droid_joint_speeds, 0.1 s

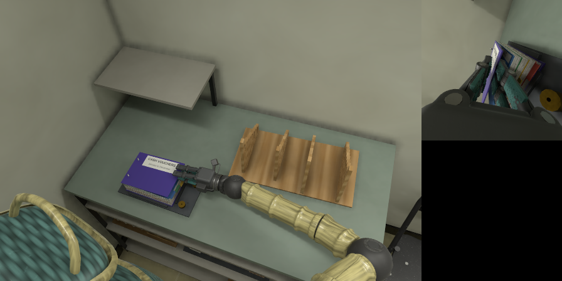R joints 64 34 85 106 -2 -16 -27, 615 191 99, -1 100 -9, 0 -9 -100, 12. Torso joints 710. Base. Camera 91 -293 1213, 51 31 -80, 39 -92 -11

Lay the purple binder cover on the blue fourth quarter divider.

[0.43, 0.08, -0.39, 0.14, -0.02, 0.16, 0.24, 0.89, -0.002, 0.000, 0.000, 0.00]
